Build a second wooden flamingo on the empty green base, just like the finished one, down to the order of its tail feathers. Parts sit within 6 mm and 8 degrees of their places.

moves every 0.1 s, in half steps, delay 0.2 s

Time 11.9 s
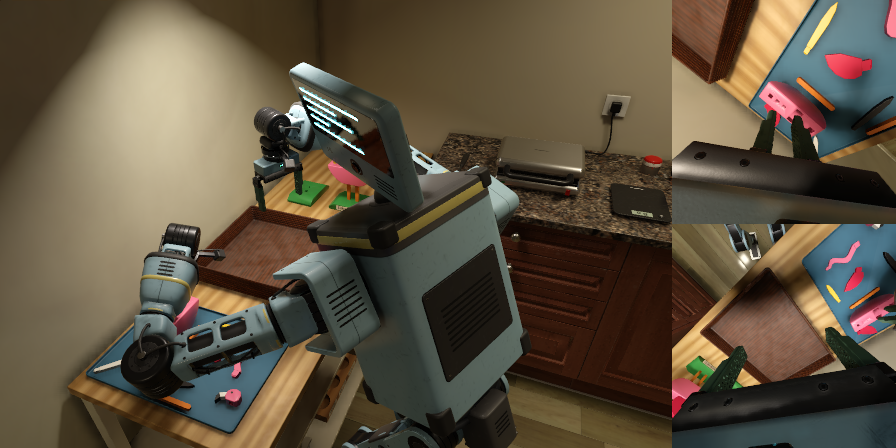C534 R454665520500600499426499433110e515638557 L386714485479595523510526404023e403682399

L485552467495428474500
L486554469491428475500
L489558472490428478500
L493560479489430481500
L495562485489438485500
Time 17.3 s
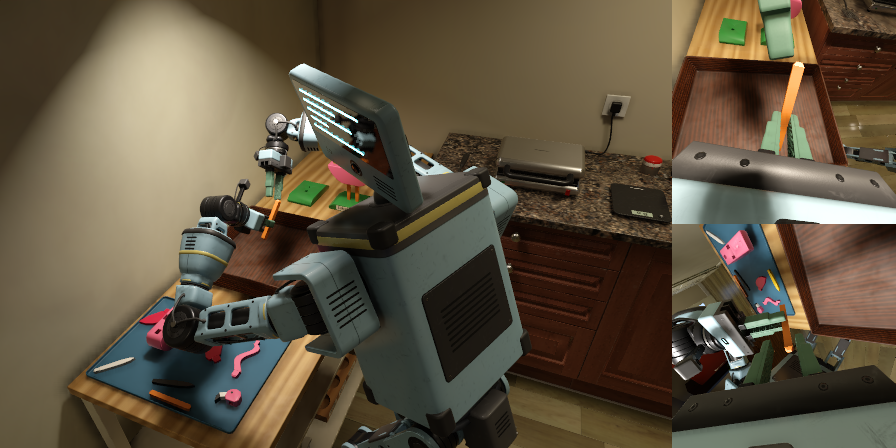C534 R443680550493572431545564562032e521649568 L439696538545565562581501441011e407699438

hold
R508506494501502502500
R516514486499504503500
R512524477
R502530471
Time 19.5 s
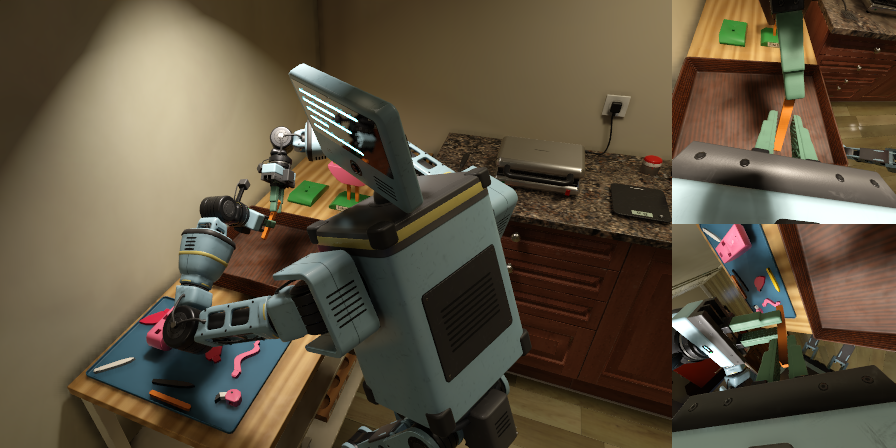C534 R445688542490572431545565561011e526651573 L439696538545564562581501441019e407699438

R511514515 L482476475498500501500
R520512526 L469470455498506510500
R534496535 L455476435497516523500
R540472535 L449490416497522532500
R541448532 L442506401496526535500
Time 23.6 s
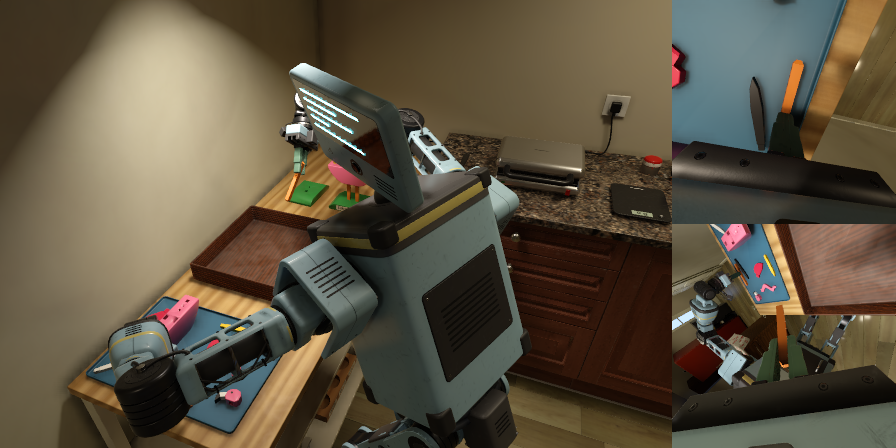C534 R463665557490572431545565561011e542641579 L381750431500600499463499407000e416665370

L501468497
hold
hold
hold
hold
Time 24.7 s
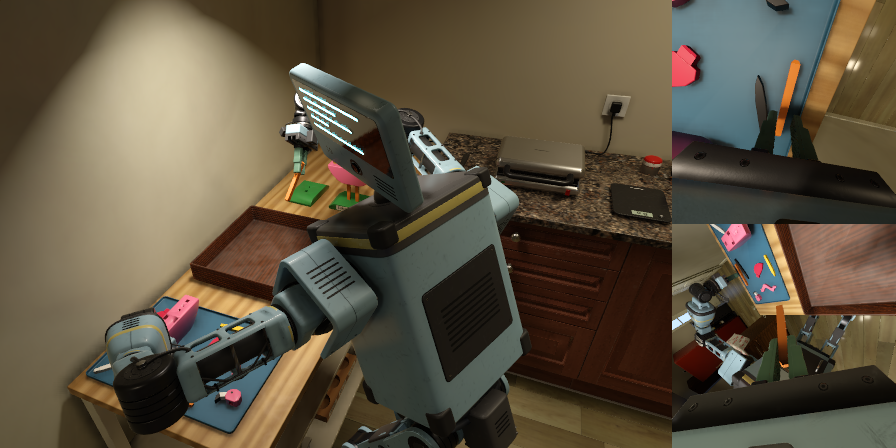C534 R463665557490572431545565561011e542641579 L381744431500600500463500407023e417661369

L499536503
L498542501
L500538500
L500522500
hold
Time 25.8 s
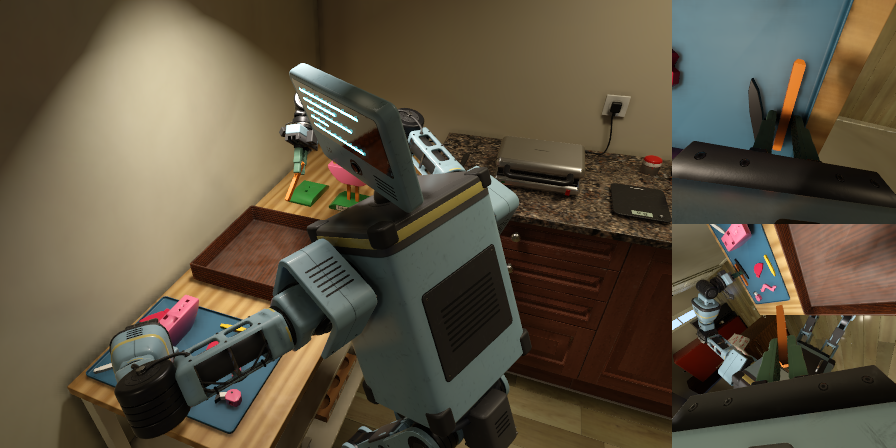C534 R463665557490572431545565561011e542641579 L381753432500600500463500407015e415666371

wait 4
L501476502503496497500
L503448507506490495500
L511430524511478491500
L522422543517466484500
L530424561519460478500
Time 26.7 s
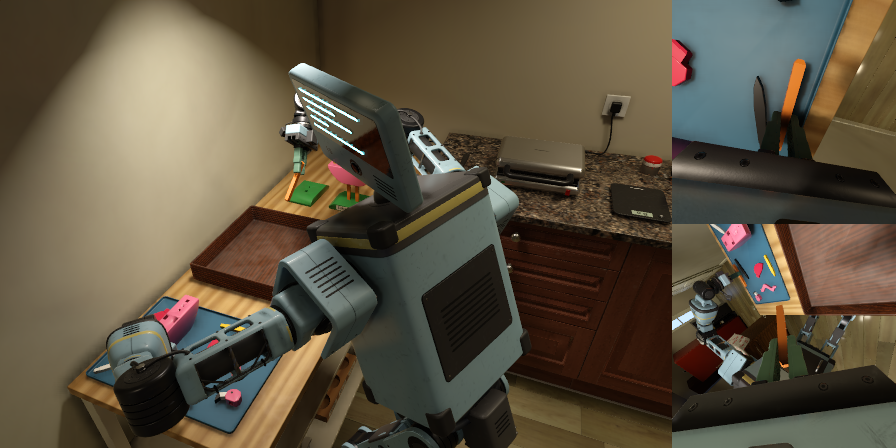C534 R463665557490572431545565561011e542641579 L382746433502600503468503405011e416662369

L532428576517458475500
L536436585516458473500
L538438588514460474500
L540440589513464475500
L541442591512464473500e478552539
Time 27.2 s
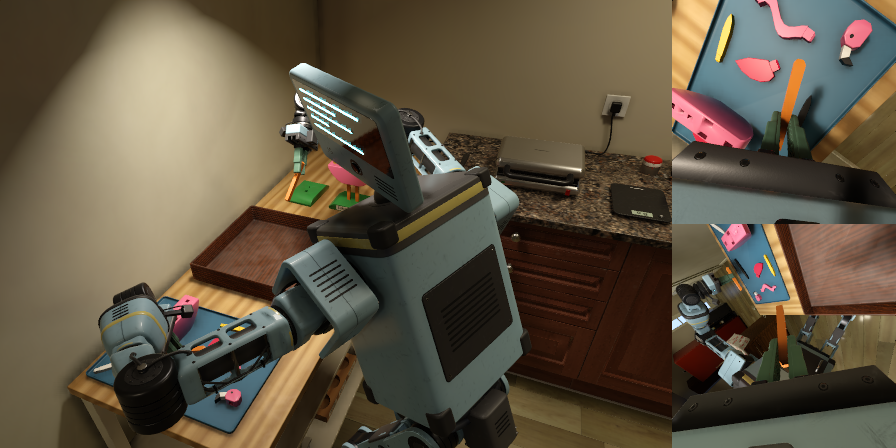C534 R463665557490572431545565561011e542641579 L389729450516596521504521402011e415664371

L540444594512464473500e476550548
L541444596509466472500e475548555
L541446596508468470500e475550566
L542442597508470470500e477542570
L542444597507470471500e479538575
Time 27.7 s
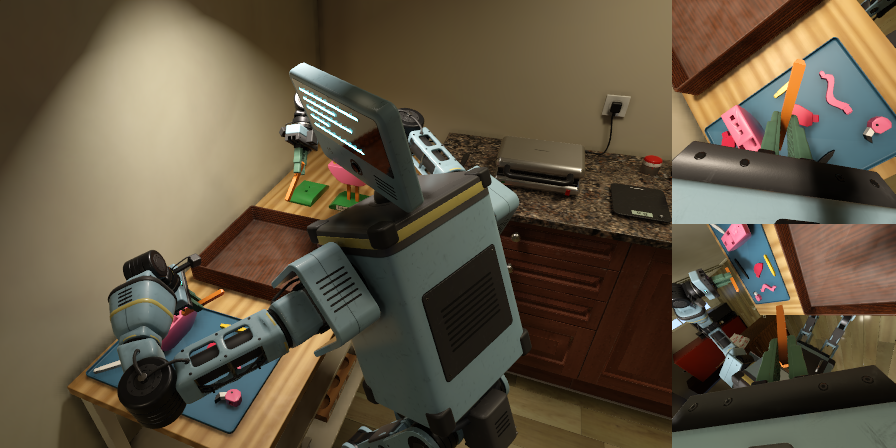C534 R463665557490572431545565561011e542641579 L400713475529588539541525412011e409678382

L542444597506472469500
L542442597506474469500
L542442597504476470500
L540442594505478472500
L537444587504480474500
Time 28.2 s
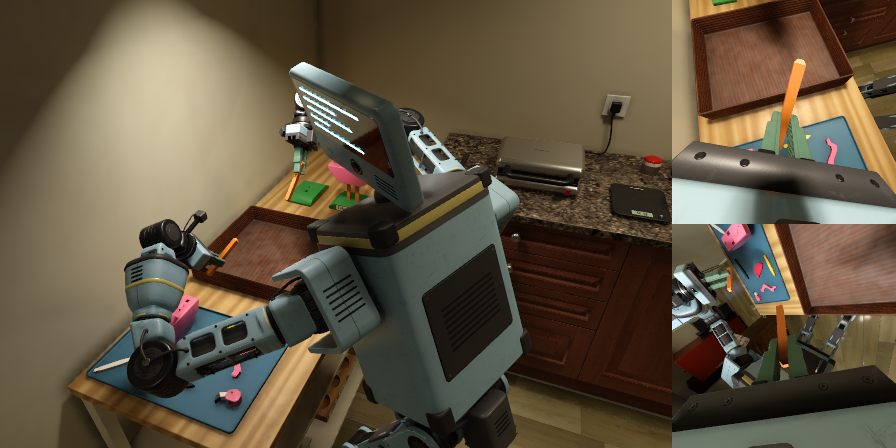C534 R463665557490572431545565561011e542641579 L410698502539575553569514429011e403687404

L529452568503486481500
L521464547501490487500
L512482526
L503494507501498497500
hold
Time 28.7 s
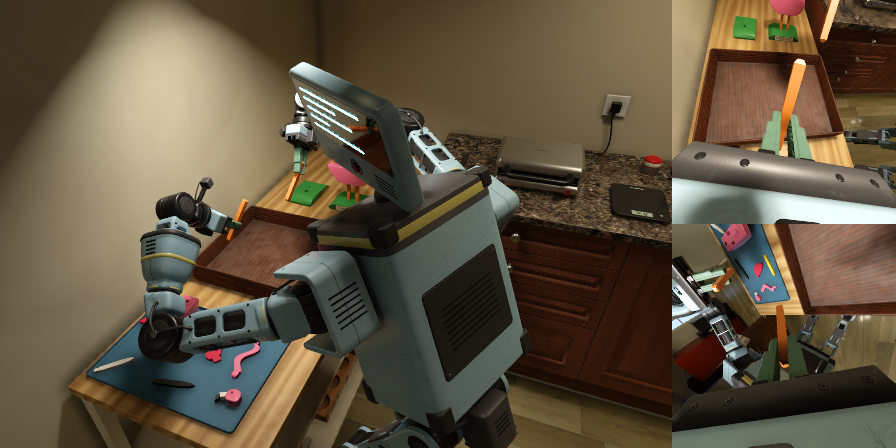C534 R463665557490572431545565561011e542641579 L419684523545565561581500441011e401688424

hold
hold
hold
B500498502
B500495505
B501491508
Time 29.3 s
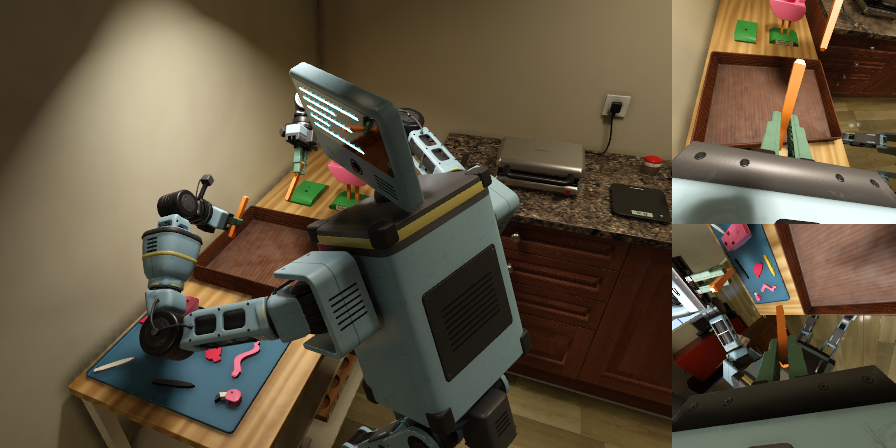C534 R463665557490572431545565561011e542641579 L419684523545564562581500441011e402688424

B502487512
B503484515
B503481519
B503478522
B504475524
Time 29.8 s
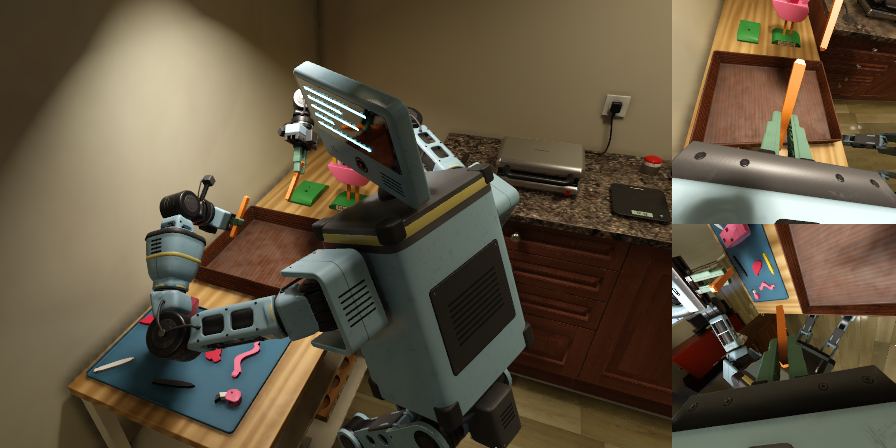C534 R463665558492572431543565563011e541641583 L420684523543564563583500444011e406688423

B504472527
B505470529
B505468532
B505466533
B506464535
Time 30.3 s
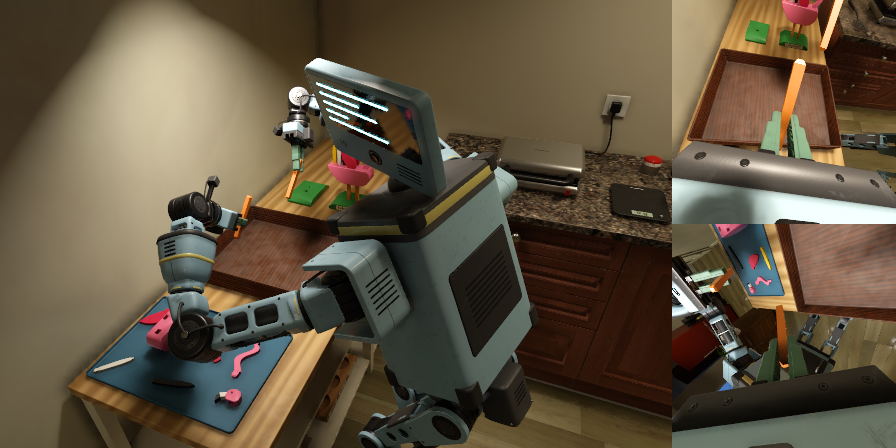C534 R462665562500572430536565567011e536641597 L423684523536564568588500453011e421688422

B506463536
B506462537
B506461538
B507461538
B507461538
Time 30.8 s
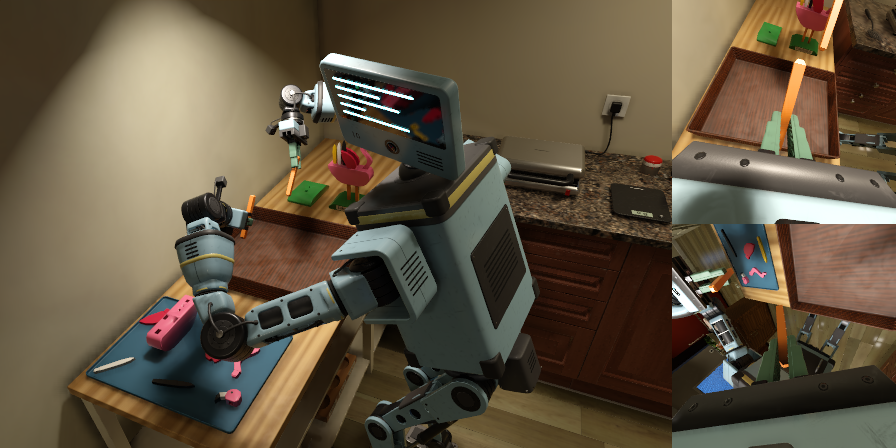C534 R460665567508572431528565571011e530641608 L426684523527564571593500464011e435688422

B507461538
B506462537
B506463536
B506465534
B505467533
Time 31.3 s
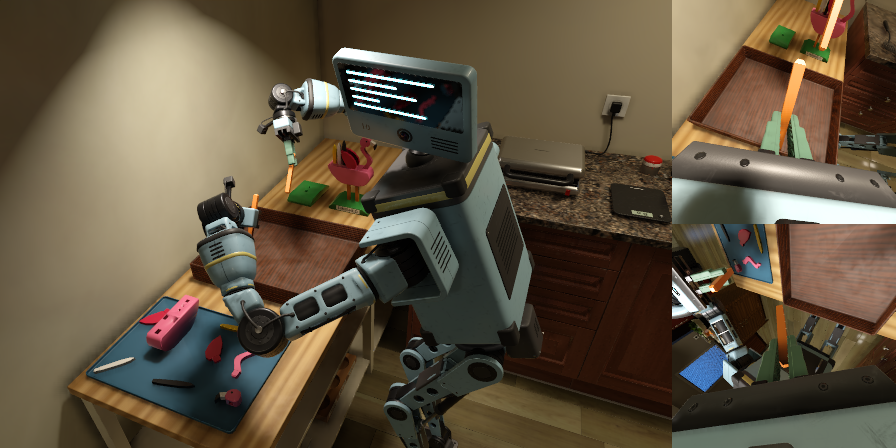C534 R457665572519572433516565574011e519641626 L431684524516564575598500479011e456688426

B505468531
B505470529
B504473526
B503476523
B503479521
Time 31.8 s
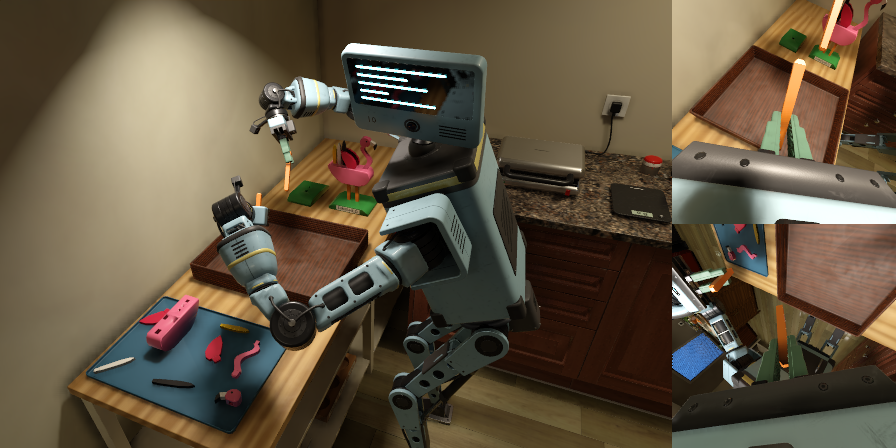C534 R454665576527572436507565576011e510641636 L434684525507564576600500491011e470688430

B503482518
B502485514
B501489511
B501493508
B501496504
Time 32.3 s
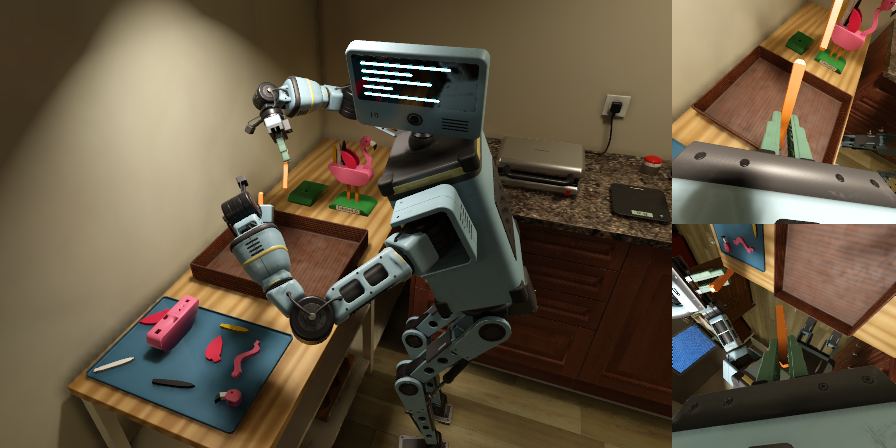C534 R453665578531572437503565576011e505641640 L435684525502564576600500497011e477688433

hold
hold
hold
hold
R501512526505508496500
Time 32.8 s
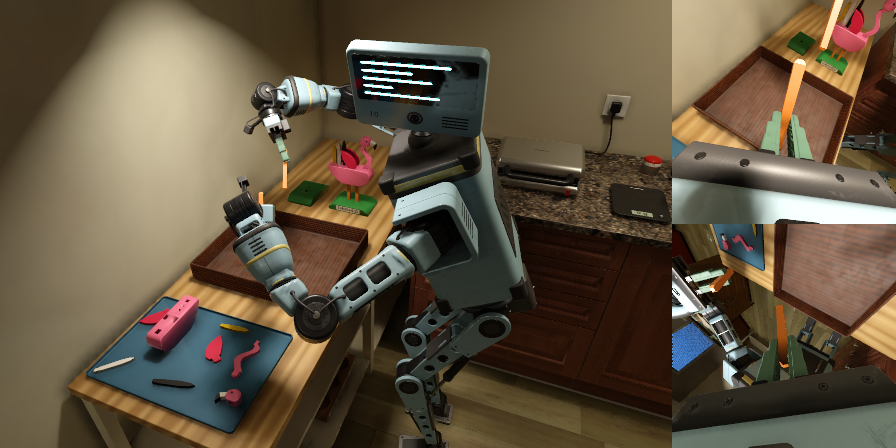C534 R452665578532572438501565576011e504641641 L436684525501564576600500499011e478688434

R503524556511518491500
R506534585516530486500
R506538600521538484500
R505540609522542481500
R505538609522544481500
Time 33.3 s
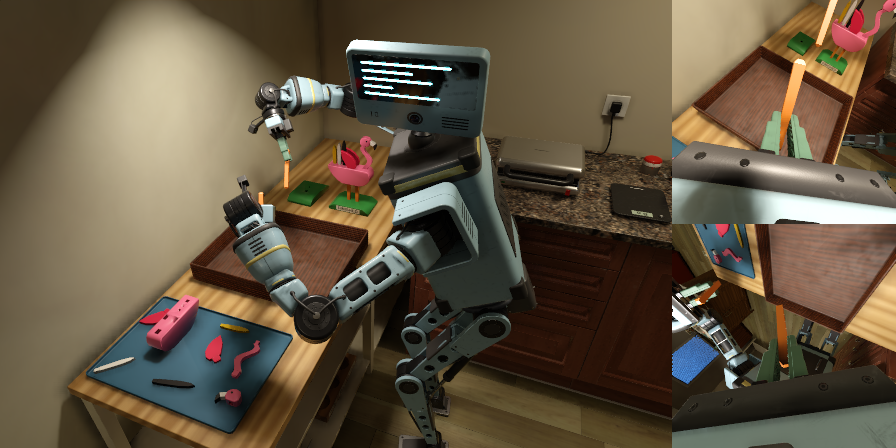C534 R453670591527575440519557580011e510642651 L436684525501564577600500499011e478688434

R505536608522548481500e544498544
R506534607522550481500e544496539
R506534605520552482500e544494535
R506536605519552483500
R505534603519554483500
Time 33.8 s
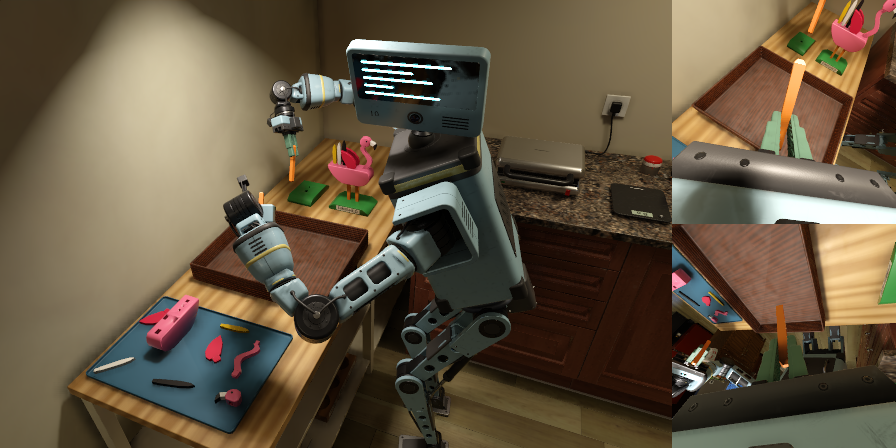C534 R454681620516583446562534571011e522642663 L436684525501564576600500499011e478688434

R504534601517556484500
R505536599515558484500
R506540596516560486500
R504542592514562487500
R503544589512564488500
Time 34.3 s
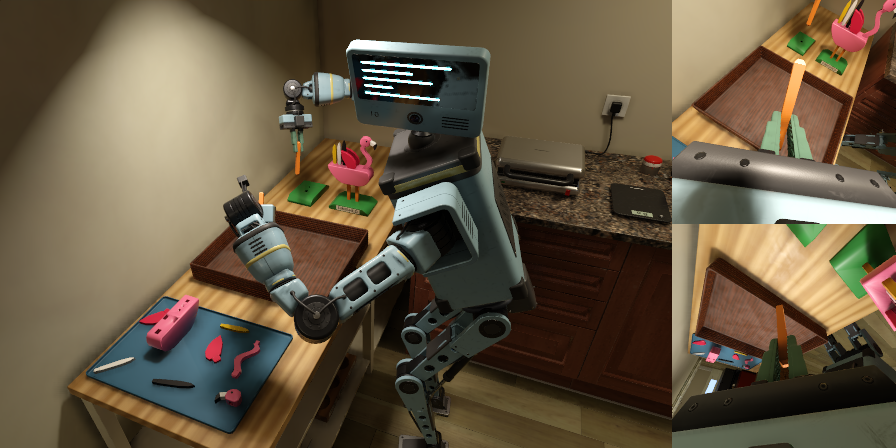C534 R455690647503589455594513533011e531644670 L436684525501564576600500499011e478688434

R503550584510566489500
R501556576508566490500e522512514
R500562557506562493500e524512513
R499564538504552494500e516514510
R499564518503532497500
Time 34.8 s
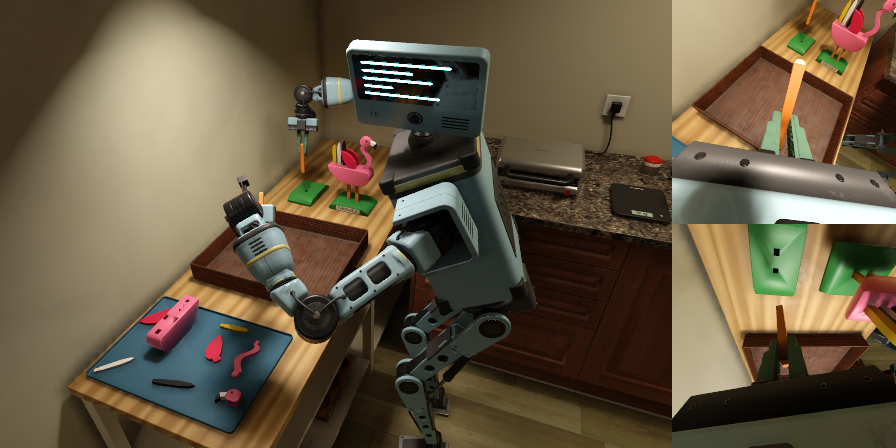C534 R456704669490593466597501474011e538648675 L436684525501564576600500499011e478688434

R500558504
R500534500
hold
hold
R499498498
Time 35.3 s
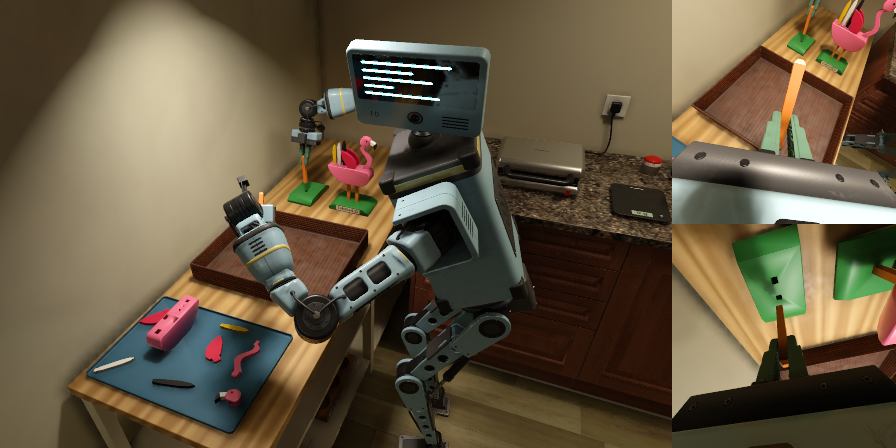C534 R456717673485594470590500456011e538651676 L436684525501564576600500499011e478688434

hold
hold
hold
R500518500
R500536500497500499500
R500542500
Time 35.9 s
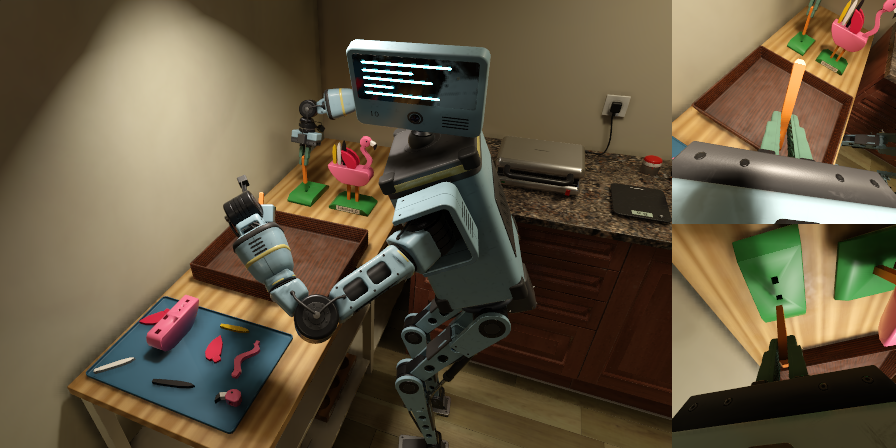C534 R456717673485594470590500456011e538652676 L436684525501564576600500499011e478688434

R498534501
R498528501
R500522500
R500512500
hold
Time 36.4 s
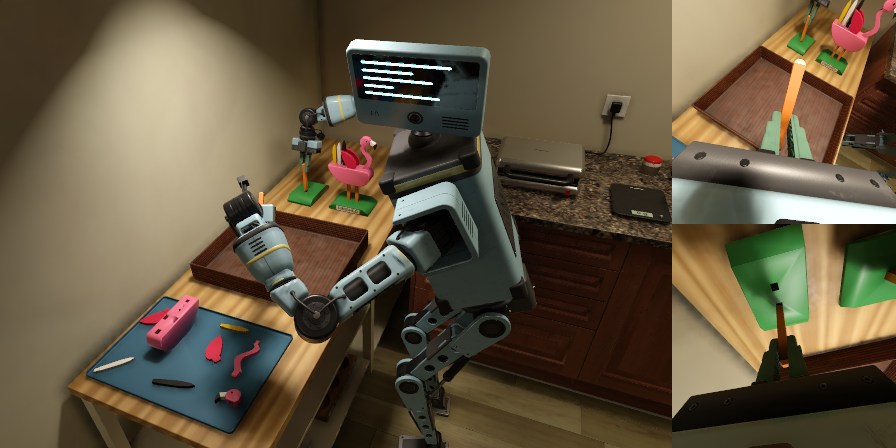C534 R456726673486594469590499456011e537655676 L436684525501564576600500499011e478688434

hold
R500520500
R502536499
R502552499
R503562501
R501544502
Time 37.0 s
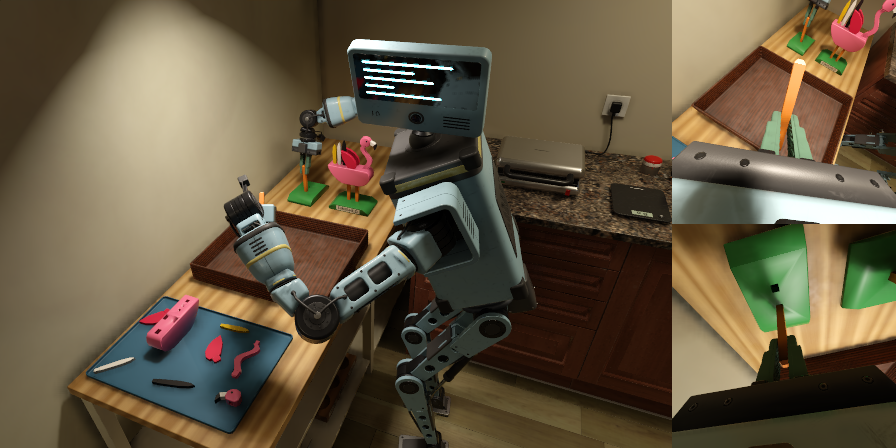C534 R456729672485594469590500456012e536657676 L436684525501564577600500499011e479688434

R503530503
R503514503
R502504504
R502502504
hold
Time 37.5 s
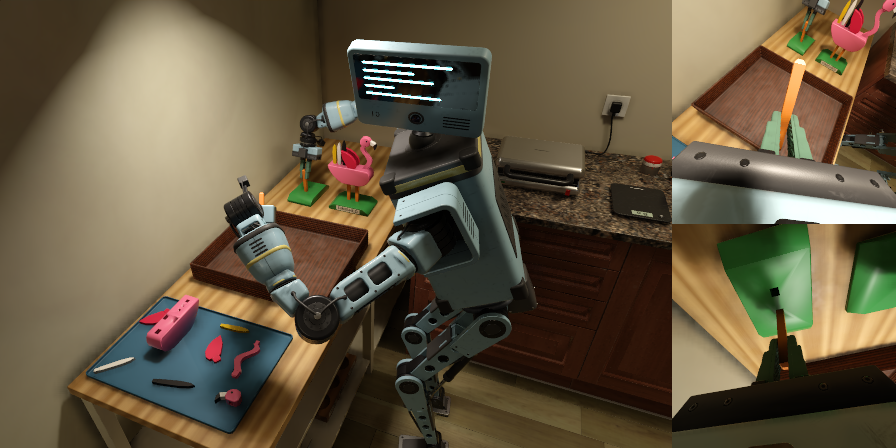C534 R456732672485594468590500456011e535658676 L436684525501564577600500499011e478688434

hold
hold
R502502504502500499513
hold
hold
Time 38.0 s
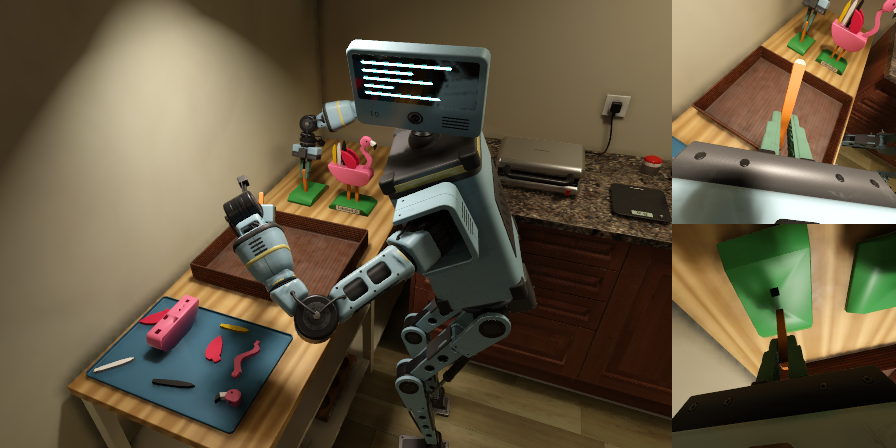C534 R456732672485594468590499456011e536658676 L436684525501564576600500499011e478688434

hold
R500494500 L501502502
R500472500 L505506511
R502448499500498500500 L509514525
R500434496500492500500e504470498 L515520537
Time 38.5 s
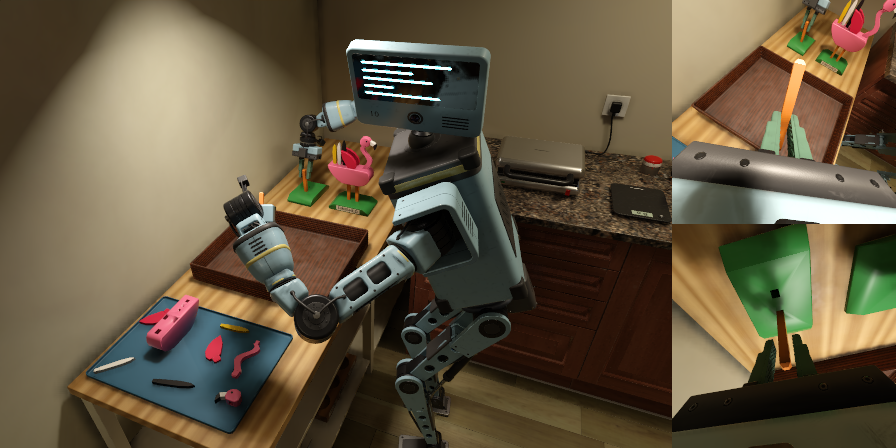C534 R456732673486594469590499456024e536658676 L436684525501564576600500499011e478688434

R500432489498482501500e498468495 L520526548
R493428466497466503500 L521530556
R490428443496452506500 L520532559
R485428423494446507500 L519528553
R484436411494446507500 L518526545
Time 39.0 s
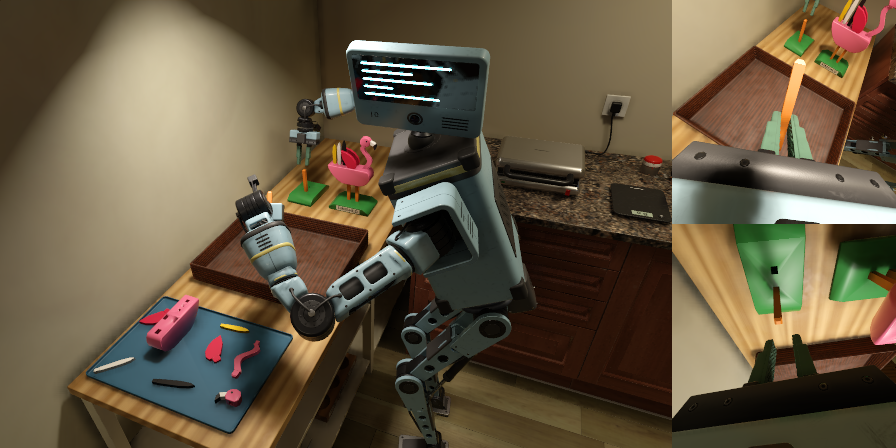C534 R455713668490593465596501474024e536651675 L440691538501565576600500499011e476692439

R483442404493448508500 L514518535
R482444401492450510500 L510512526
R481448399490450511500 L506508513
R482452396490452511500 L502502504
R481456395489452509500e455484459
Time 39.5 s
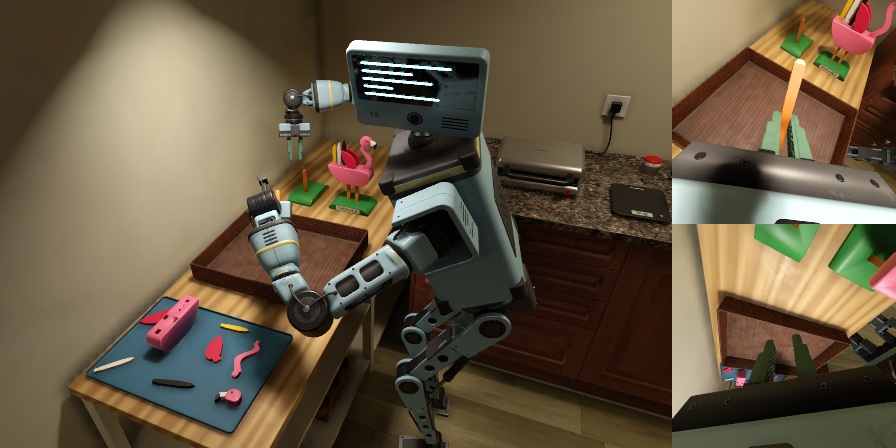C534 R451697643501590457597509522024e528646669 L444696548501565576600500499011e475696445

R480456393487454510500e453486455
R482460392486454513500e451492454
R484464391486454513500e454496451
R484464391484454514500e456492445
R484466391482454515500e454500442
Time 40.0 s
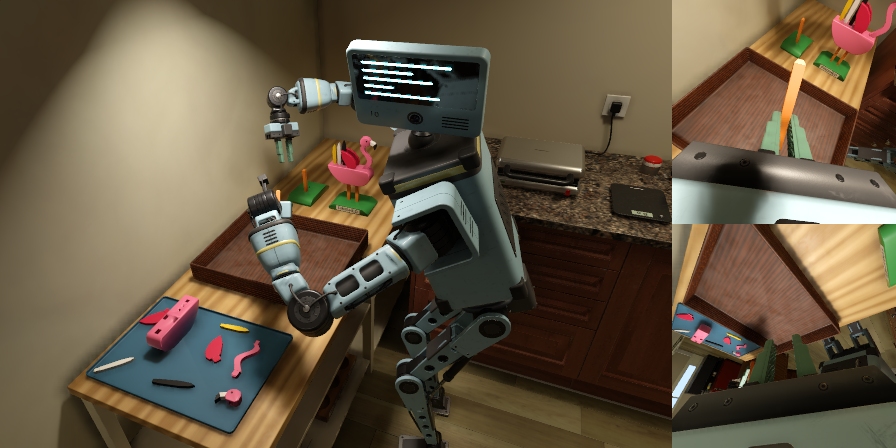C534 R446685615512586450577524560024e516642658 L444696548501565576600500499011e475696446

R486470390481456517500e454504442
R487480389481456515500e456510436
R490476390480454518500 L500498500
R493488391478454519500
R497498396476456520500
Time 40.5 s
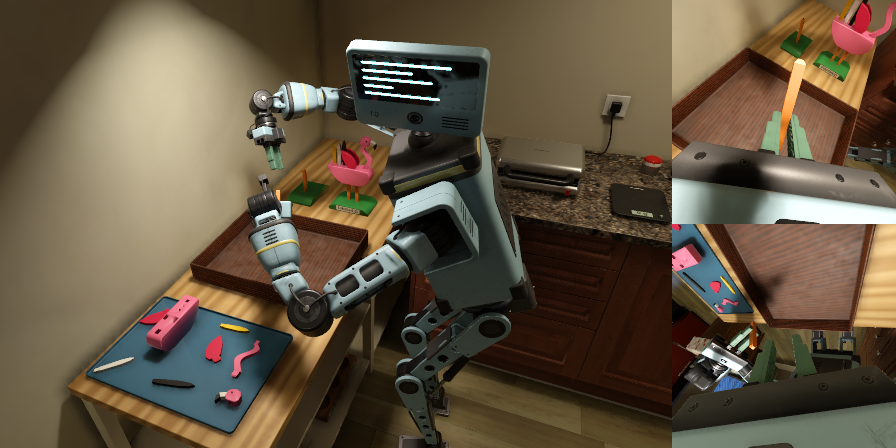C534 R442676582524579443537547580024e501643637 L444696548501565576600500499011e475695446

R504510406475458518500
R511522432482468515500
R513526455489480509500
R508516479494492505500
hold
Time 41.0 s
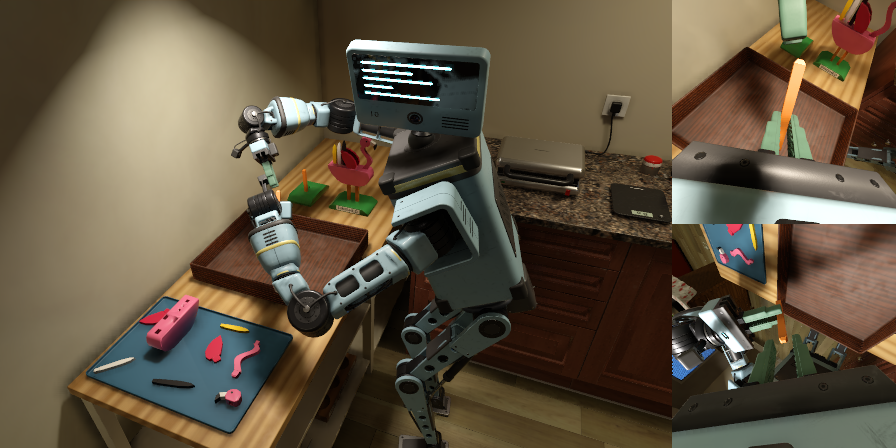C534 R443678562533573440504563578024e495648626 L444696548501565576600500499011e475696445

hold
hold
R500502500
hold
hold
hold
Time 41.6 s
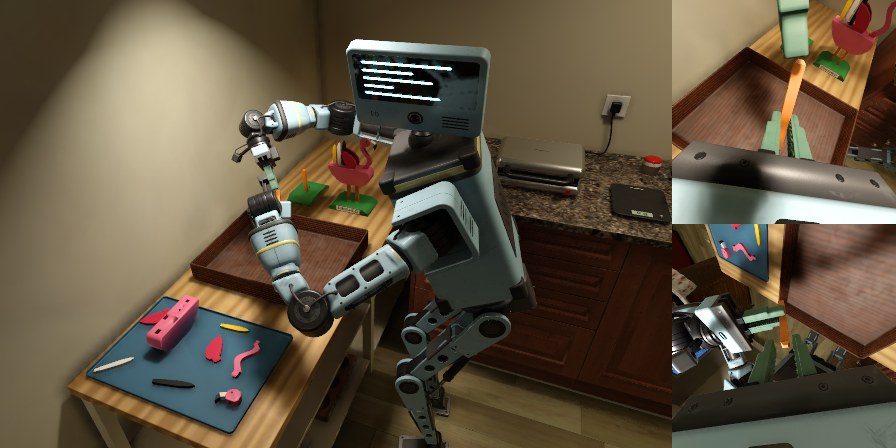C534 R444680560533572439502565576024e495650626 L444696548501565576600500499011e475696445

R507514490502500499508
R513528481
R515532476
R512528477
R507518486
R504506494
